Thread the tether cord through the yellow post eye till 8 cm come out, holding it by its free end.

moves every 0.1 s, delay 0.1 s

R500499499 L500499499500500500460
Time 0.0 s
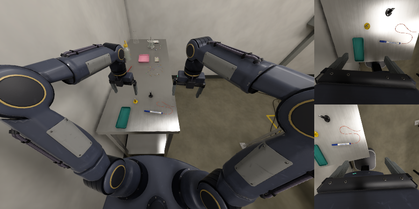C552 R537602342500600500599500487110e569536270 L456612356500600500599500486110e432538283

R501500499501499500500 L504501500500498500460
R502502498502498500500 L509503501500495500460
R504504496503495500500 L520506503500491500500
R505506495505493499500 L532510505500485500460
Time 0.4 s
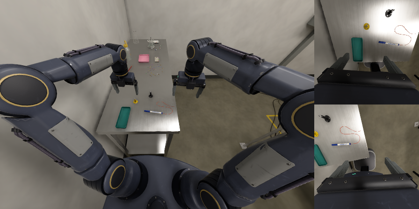C552 R538602342500600502599500489110e569536270 L459613357500600500600500492098e433538284

R508509495508490499500 L541513507500480500460
R509511493509487500500 L546515508501477500460
R511513491511484501500 L550517509501475500460
R512515491512483502500 L550516509500475500464
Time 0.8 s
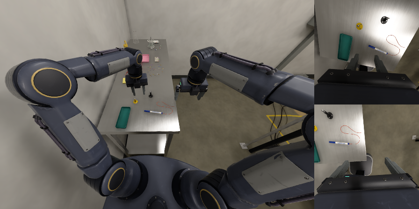C552 R541607340499599513600500505110e573535263 L476619360500600500598500521040e440540292

R512516490513482502500 L550517510500475499500
R512515490513482503500 L549516509501476499500
R511515489513481504500 L549517509501475500500
R511516489513481504500 L550517509501475500500
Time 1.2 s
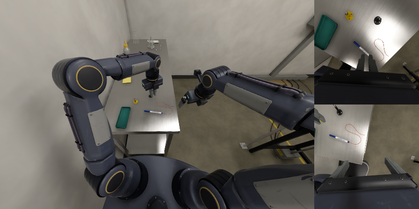C552 R545613337491596528596500528110e580535251 L494626364500600500586500551011e453543302

R509515490512482505500 L545519509500476500500
R508514490510482506500 L540522508500477499500
R508512490509484506500 L533526507501479499500
R506511491508486505500 L527529505501481499500
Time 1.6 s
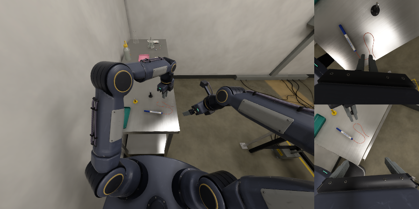C552 R550620332473588540583500556110e583536240 L516635369500600500560501580011e469550310

R504508493506490504500 L520528503501484500500
R503505495504493503500 L515524502500487500500
R501502496503495502500 L509515501500491499500
R500501498 L504508501
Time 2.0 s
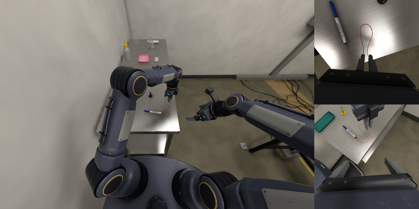C552 R552624330462582542575500566110e583536237 L524647371499600499541501591011e479557314

L501502500
L500501499500499500500
hold
hold
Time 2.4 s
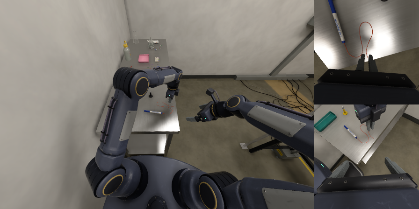C552 R552624330461582543574500567110e583536237 L525648371500600500538500592011e480558314

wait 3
R499499498
L498499498
hold
L499499499
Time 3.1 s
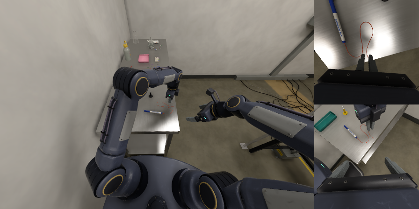C552 R552624329461582543574500567110e583536237 L525648371500600500538500592011e480558314

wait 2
L499502499
L499507500
L499515501500501500500
L499523501
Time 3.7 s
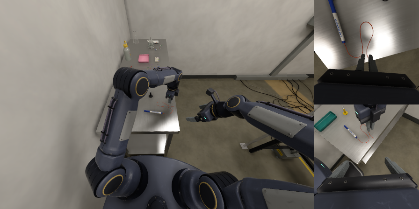C552 R552624329461582543574500567110e583536237 L525649371500600500538500592011e480558315

L498526501
L498524501501501500500
L499517500
L499512499
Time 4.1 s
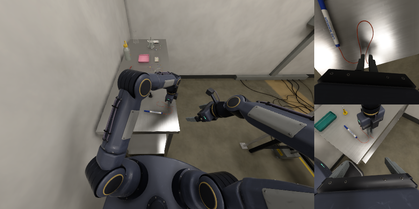C552 R552624329461582543574500567110e583536237 L524659372500600500539500592011e482562318

L499505500
L499502500
L499502500
hold
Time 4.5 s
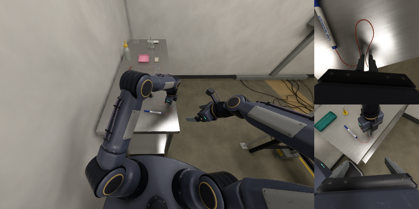C552 R552624330461582543574500567110e583536237 L525662372500600500540500592012e483564319

hold
L499501499500499500500
L499500499500499500497
L499499499
hold
L499499499500500500497
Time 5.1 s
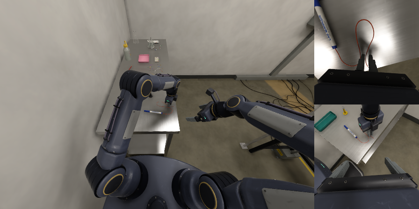C552 R552624329461582543574500567110e583536237 L524662372500600500539500592007e483564318

hold
hold
hold
L500497499
L499493499500501500496
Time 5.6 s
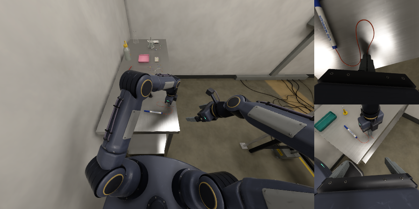C552 R552624329461582543574500567110e583536237 L524662372500600500539500592001e483563318

L499485500
L499478500
L500475499
L500477499500499500500
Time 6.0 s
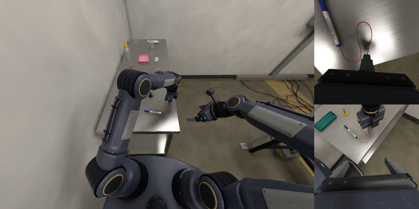C552 R552624329461582543574500567110e583536237 L524656372500600500540500592000e482561317

L499484499
L499491499
L499497499
hold
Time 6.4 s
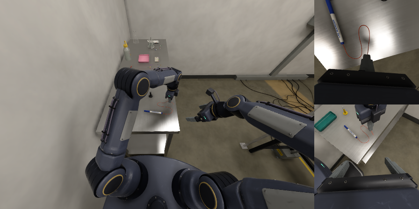C552 R552624329461582543574500567110e583536237 L525650372500600500539500592000e481559315

hold
hold
hold
L499499499
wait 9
R499499499500500500467 L496495500500500499500
R498499500 L491491502500499498500
R493500502500499500500 L483485504499498497500
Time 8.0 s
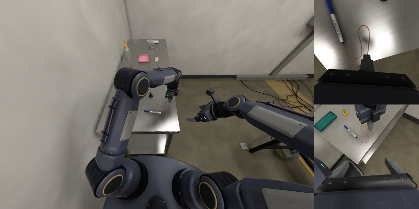C552 R552624329461582543574500567110e583536237 L524649372500600500539500592000e480558315

R486502506501498500500 L475482506499498496500
R475504512501497501500 L467483509498498495500
R465506518501496501500 L462489510498498495500
R458508522502496501500 L459495512498498495500e467498505
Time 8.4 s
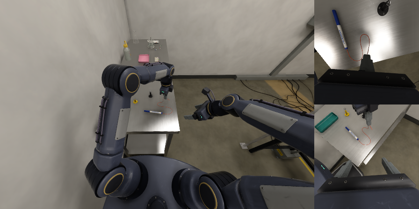C552 R546625332460581542572500569085e583536242 L514643375506600498536500593000e471555315

R455509523502495502500 L457498512498497494500
R454509524502495502500 L456500512498497494500
R453509524502495502500 L456500512498498495500
R453509523502495502500 L456500512498498495500
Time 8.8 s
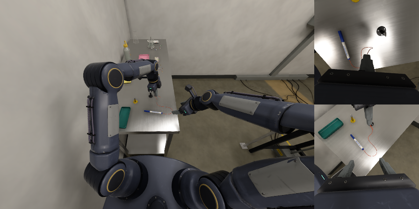C552 R531628341456580541568500573077e578536260 L499642379513599496533499594000e458554316

R455509523502495502500 L457499512498497495500
R457509523502495503500 L457500512498497495500
R458509522502495503500 L458500512499498495500
R458510522502495502500 L457500512499498495500
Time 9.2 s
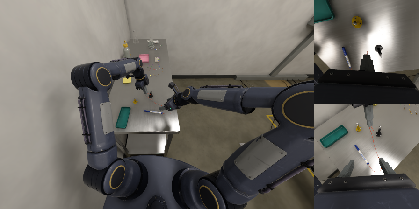C552 R510633352450577539562500579077e571539277 L479642385522597493529500596000e448556318

R459510521502496502500 L459500511498498494500
R460511521502496502500 L458501509498497494500
R459510522502496502500e475518530 L459502505499497495500
R460510521502495502500e474519528 L463503495499498495500
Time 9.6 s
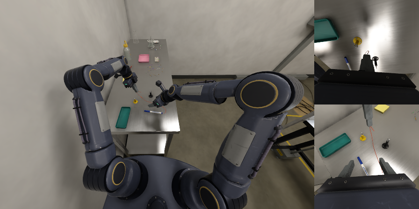C552 R492638362445575537556500583077e562545291 L461643390530595492526500597000e438561320

R461510520502495502500 L467506487499498495500
R466509518502496502500 L476508484499498496500
R473506514501497502500 L488510485499499498500
R485503509 L498508489500499499500
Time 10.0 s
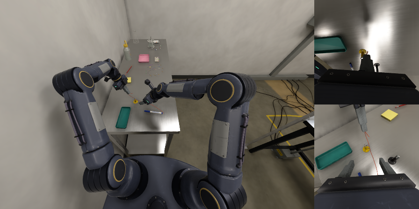C552 R475643371441573535551500586077e552554302 L447645386537592492523499597000e430562318

R494501504 L503507493
R498499501 L503504496500500500500
L503502497
hold
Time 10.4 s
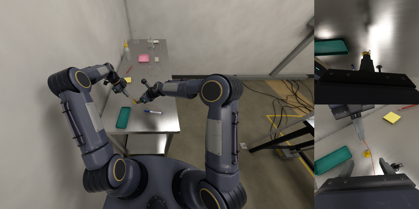C552 R471644373440572534549500587077e548557305 L447649383538592492522499598000e428561317

hold
hold
hold
hold
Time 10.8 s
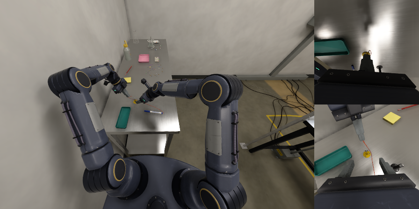C552 R471644373440572534550500587077e548557305 L447649383538592492522499597000e428561317

R502499499 L502499499
hold
R502499498 L502499499
hold
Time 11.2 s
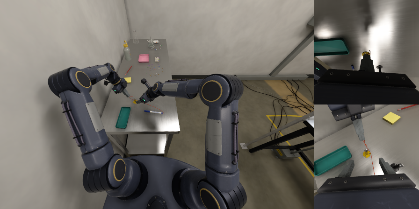C552 R471644373440572534550500587077e548556304 L447649383538592492522499597000e428561317

hold
hold
hold
hold
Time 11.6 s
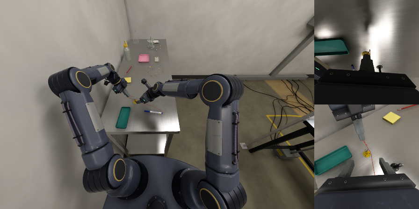C552 R471644373440572534550500587077e549556304 L447649383538592492522499597000e428561317

hold
hold
hold
hold
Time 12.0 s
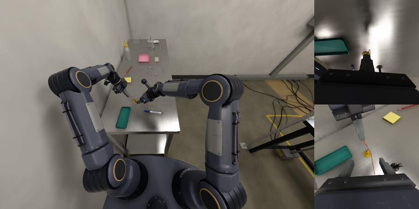C552 R471644373440572534550500587077e549556304 L447649383538592492522499597000e428561317

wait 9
L501499500500504500500
L502500500500510500500
L503501501500516500500
L503501502500519500500
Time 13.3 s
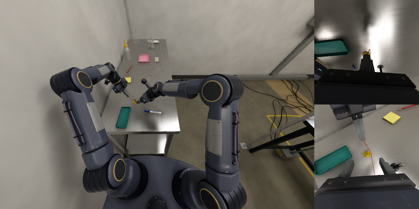C552 R471644373440572534550500587077e549556304 L448649384538592489529500596000e429563318

L504502502500521500500
L503502502500522500500
L504502502500522500500
L504502502500520500500
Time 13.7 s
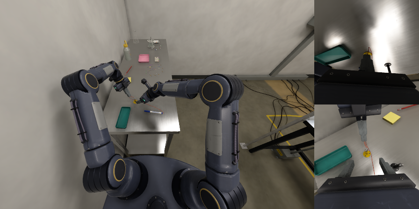C552 R471644373440572534550500587077e549556304 L449650385533592478556499583000e431568324

L505502500500514501500
R501499499 L506502498500509501500
L507502497
L508503497
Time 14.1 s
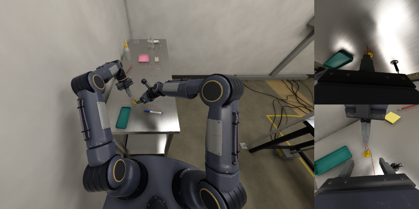C552 R471644373440572534550500587077e549556304 L450651385527592471573500569000e434572327

L508503496
L509502495500498500500
L509502494500494500500
L508502494500491500500
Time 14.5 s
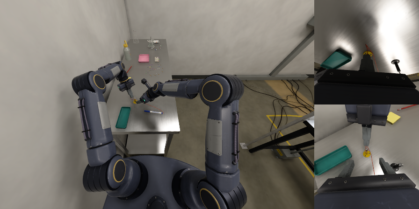C552 R471644373440572534550500587077e549556304 L453653384527592471572500569000e434572327

L505501495501492500500
L503500497501495500500
L502499498500498500500
L501499498500499500500
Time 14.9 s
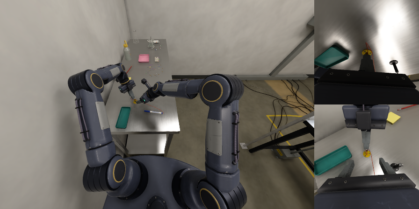C552 R471644373440572534550500587077e549556304 L456654383530592475565500576000e434569325

L501499498500499500500
hold
hold
R497504501501500500460
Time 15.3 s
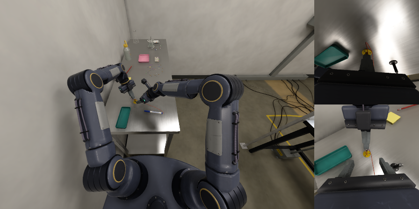C552 R471644373440572534550500587077e549556304 L456654382530592475564500577000e434569325

R493509504501500501460
R488514507500500501460
R485517509500500500460
R485517508501500500460
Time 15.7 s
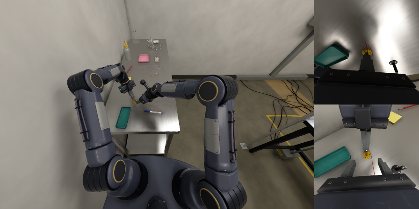C552 R468647375439572534550500587060e547560307 L456654382530592475564500577000e434569325

R488514506501500500469
R491510505 L501499499
R493508503500500500480
R496505501
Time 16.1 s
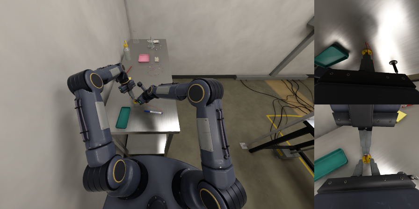C552 R462654379440572535549500587015e541566311 L456654382530592475564500577000e434569325

R498502501
hold
hold
hold
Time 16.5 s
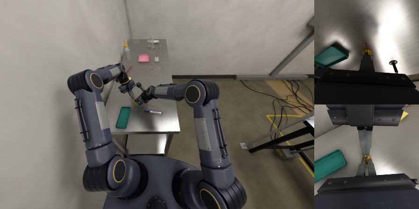C552 R461656379440572535549500587008e540568312 L456654382530592475564500577000e434569325

R501499499500500501497
hold
hold
hold
hold
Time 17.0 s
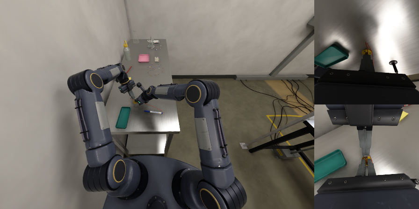C552 R461656379439571535550500587001e540568313 L456654382530592475564500577000e434569325

hold
L501499499500500500510
R501499499500500500496 L501499499500500500508
hold
hold
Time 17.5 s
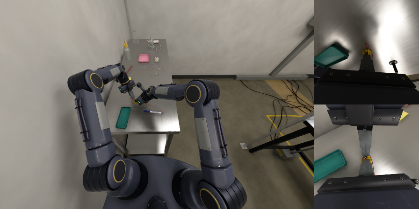C552 R461656379439572534549500587000e540568313 L456654383530592475564500577007e434569325

hold
hold
R502499498 L500496499501500501527
R506499496500500499500 L499492499501500502500
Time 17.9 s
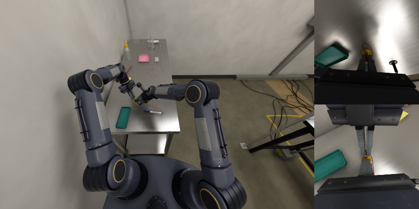C552 R461656379439572534549500587000e540568313 L456654383530592475564500577006e434569325

R511500493499499498500 L498484500502500503500
R517501491499499497500 L496475502504500504500
R522502489498499496500 L494468503505500506500
R524501488497500496500 L494466502505500507500
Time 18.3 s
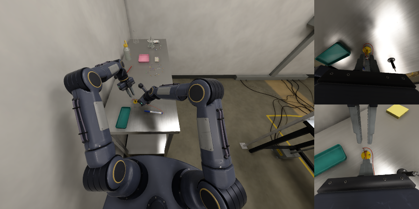C552 R465656377441574533549500587000e542566311 L455648383527594478564500577017e435565322

R524501487497500495500 L495468503505500506500
R525502487497499495500 L495470503505500506500
R522504488498499496500 L496476502504500505500
R518507491499499497500 L498485500
